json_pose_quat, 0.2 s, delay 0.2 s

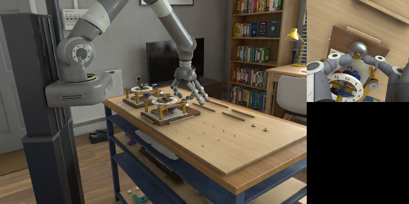R 509 293 90, -4 7 -100, 76 -64 -8, 24, tips 0 -25 158, 30 123 159, 0 22 161, -30 123 158. Base. Camera 357 -942 461, -1 95 -30, 100 -1 -5
{"arm": {"position": [0.509, 0.293, 0.090], "rotation": [0.041, -0.907, -0.419, 0.003], "gripper": 0.024, "thumb": [0.000, -0.025, 0.158], "index": [0.030, 0.123, 0.159], "middle": [0.000, 0.022, 0.161], "ring": [-0.030, 0.123, 0.158]}, "base": [0.000, 0.000, 0.000]}

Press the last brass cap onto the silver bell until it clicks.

{"arm": {"position": [0.502, 0.289, 0.122], "thumb": [0.000, -0.024, 0.158], "index": [0.030, 0.124, 0.157], "ring": [-0.030, 0.124, 0.157]}}
